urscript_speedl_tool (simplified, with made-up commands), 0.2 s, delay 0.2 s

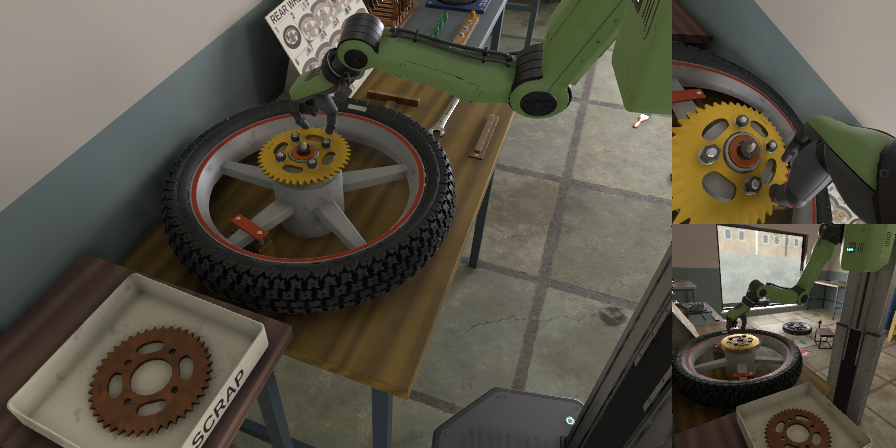R -71 594 878, 7 98 17, -92 0 40, 21, tips 15 22 124, 15 72 125, 6 43 75, -10 40 66. Base. Camera 777, -4 70 71, 100 6 0

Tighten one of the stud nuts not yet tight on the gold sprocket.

speedl(in_tool([-0.001, 0.057, -0.040, -0.12, -0.25, -0.40]), a=5)
rq_move(238)
set_thumb([0.001, 0.013, -0.001])
set_index([0.001, -0.017, -0.002])
set_middle([0.000, 0.000, 0.000])
set_ring([0.000, 0.000, 0.000])
set_base([0.000, 0.000, 0.00])
